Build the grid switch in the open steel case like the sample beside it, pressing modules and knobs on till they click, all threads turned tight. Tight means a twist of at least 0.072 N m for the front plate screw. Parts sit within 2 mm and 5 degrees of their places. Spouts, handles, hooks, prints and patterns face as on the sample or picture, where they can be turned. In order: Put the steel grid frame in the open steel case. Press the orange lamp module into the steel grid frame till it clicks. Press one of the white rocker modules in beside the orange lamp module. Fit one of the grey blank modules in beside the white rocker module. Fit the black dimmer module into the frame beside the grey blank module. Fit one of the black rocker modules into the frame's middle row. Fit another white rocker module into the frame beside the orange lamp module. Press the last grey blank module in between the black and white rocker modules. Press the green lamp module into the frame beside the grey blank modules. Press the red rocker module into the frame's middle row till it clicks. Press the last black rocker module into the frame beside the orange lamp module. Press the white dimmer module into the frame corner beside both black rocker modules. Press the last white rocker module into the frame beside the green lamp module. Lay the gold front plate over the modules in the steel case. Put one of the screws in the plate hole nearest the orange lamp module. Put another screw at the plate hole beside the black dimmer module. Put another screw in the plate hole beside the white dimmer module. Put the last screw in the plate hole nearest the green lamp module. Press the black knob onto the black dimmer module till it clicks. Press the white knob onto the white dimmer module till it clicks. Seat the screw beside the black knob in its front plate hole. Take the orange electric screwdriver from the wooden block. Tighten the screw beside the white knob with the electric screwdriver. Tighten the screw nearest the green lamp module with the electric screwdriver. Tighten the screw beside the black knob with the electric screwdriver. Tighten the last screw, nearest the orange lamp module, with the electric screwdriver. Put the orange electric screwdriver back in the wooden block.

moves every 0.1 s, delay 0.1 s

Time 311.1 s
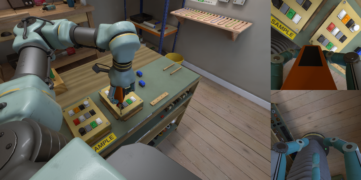C546 R628609265500600500486500401038t500473646i523514646m477513647e637547196 L484597335488599509465488593032t500520641i526475645m489513636e422544346 E536546

L500494503502494497500
L500494503502490497500
L500494503502487497500m517492492
L500494503502485497500
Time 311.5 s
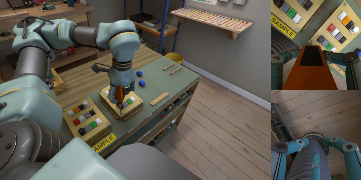C546 R628609265500600500486500401038t500473646i523514646m477513647e637547195 L483597335488599508458488590032t500519641i527475645m489512637e422544345 E536546

L500493502502485498500m518493491
L500494502502487498500
L499496500502491499500
hold
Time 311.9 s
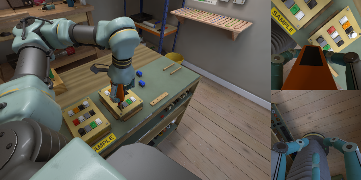C546 R628609265500600500486500401038t500473646i523514646m477513647e637547195 L483595336489599507446488584032t500520642i526475645m489512636e421544345 E536546

hold
hold
hold
L496489503499501500500
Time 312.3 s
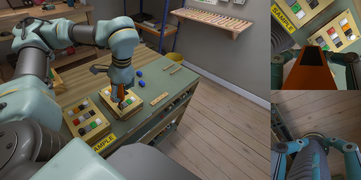C546 R628609265500600500486500401038t500473646i523514646m477513647e637547195 L483595336489599508443487581032t500520642i526475645m489512636e421544345 E536546

L490482509499502500500
L478482523499505500500
L466487536499508500500
L456494547499510501500
